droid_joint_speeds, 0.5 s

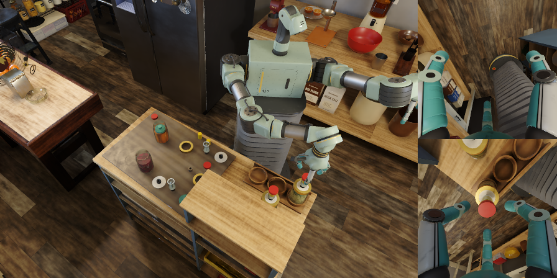R joints 93 -10 -76 60 132 -129 -45, 518 126 238, 0 0 -100, -95 32 0, 71, tips 0 -43 147, 38 22 146, -38 22 146. L joints 115 20 77 114 -82 -101 60, 164 587 281, 0 0 -100, 96 -27 0, 142, tips 0 82 147, 71 -41 147, -71 -41 147. Torso joints 383. Base. Camera 1137 -217 1221, -61 -6 -79, -8 100 -1

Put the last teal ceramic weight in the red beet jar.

[-0.01, 0.44, -0.02, 0.45, 0.12, -0.03, 0.02, 0.73, 0.000, 0.023, -0.002, -0.023, -0.014, -0.003, 0.024, -0.014, -0.003, 0.00, 0.00, 0.00, 0.00, 0.00, 0.00, 0.00, 0.00, 0.000, 0.000, 0.000, 0.000, 0.000, 0.000, 0.000, 0.000, 0.000, 0.000, 0.000, 0.000, 0.000]
